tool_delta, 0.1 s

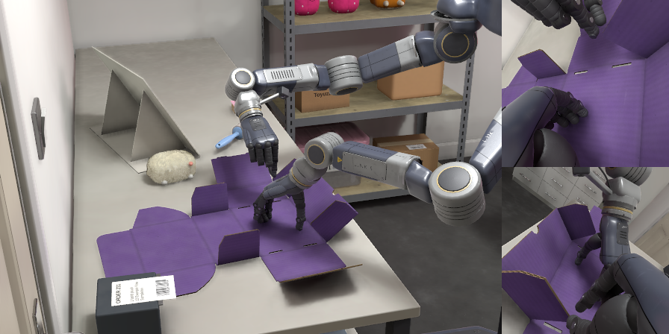R 31 707 1528, 13 98 -14, 29 -17 -94, 3, tips 20 31 124, 16 53 126, 6 45 63, -10 43 56, -22 42 51. L 54 775 1403, 0 100 0, 82 0 -58, 71, tips 15 -7 125, 21 -93 125, 4 -92 125, -12 -95 121, -28 -95 107. Base. Camera 792, -1 41 91, 100 3 0

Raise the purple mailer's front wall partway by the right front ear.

R500500501500500500515t496494500i498516500m500498508r500498506l501498504 L500503508500500500506t500506500i500500500m500499500r500500500l500500500 B500500500
